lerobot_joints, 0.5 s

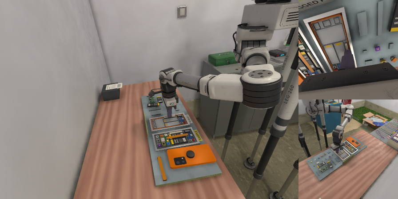R joints -64 91 101 127 96 81 -64, 618 4 33, 1 0 -100, 0 -100 0, 0. Torso joints 686. Base. Camera 750 642 544, -5 -85 -53, -99 12 -11
{"j1.pos": -63.8, "j2.pos": 90.8, "j3.pos": 100.6, "j4.pos": 127.5, "j5.pos": 96.3, "j6.pos": 81.1, "j7.pos": -64.0, "grip.pos": 0, "t1.pos": 686.0, "forward.pos": 0.0, "left.pos": 0.0, "turn_left.pos": 0.0}

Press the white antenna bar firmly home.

{"j1.pos": -60.3, "j2.pos": 91.5, "j3.pos": 98.1, "j4.pos": 126.9, "j5.pos": 94.1, "j6.pos": 82.6, "j7.pos": -66.7, "grip.pos": 24, "t1.pos": 686.1, "forward.pos": 0.2, "left.pos": 0.0, "turn_left.pos": 0.0}
